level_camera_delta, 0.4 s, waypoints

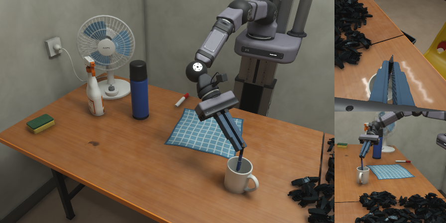R 221 530 610, 45 56 -69, -86 8 -50, 8. Camera 707, 0 56 83, 100 -1 0

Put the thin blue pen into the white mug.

R502543505500500500492
